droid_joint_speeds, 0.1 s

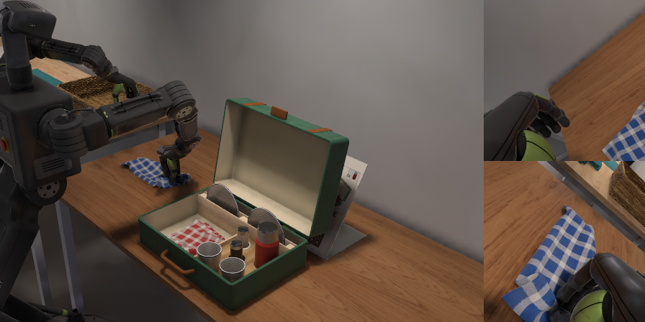R joints 98 7 -145 74 2 27 87, 489 -2 15, -1 -1 -100, 0 100 -1, 0, tips 16 34 124, 21 48 125, 5 49 125, -13 47 122, -28 49 110. L joints 106 56 -99 126 64 -77 74, 456 195 245, 0 1 -100, -100 -1 0, 50, tips 15 -14 124, 21 -79 125, 4 -80 125, -13 -80 121, -28 -82 109. Torso joints 435. Base. Camera -541 -1508 1021, 60 65 -46, 74 -67 1

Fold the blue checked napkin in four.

[0.06, -0.01, -0.01, 0.02, 0.01, 0.01, 0.03, 1.00, 0.000, 0.000, 0.000, 0.000, 0.000, 0.000, 0.000, 0.000, 0.000, 0.000, 0.000, 0.000, 0.000, 0.000, 0.000, 0.00, 0.00, 0.00, 0.00, 0.00, 0.00, 0.00, 0.47, 0.000, 0.000, 0.000, 0.000, 0.000, 0.000, 0.000, 0.000, 0.000, 0.000, 0.000, 0.000, 0.000, 0.000, 0.000, 0.000, 0.000, 0.000, 0.00]
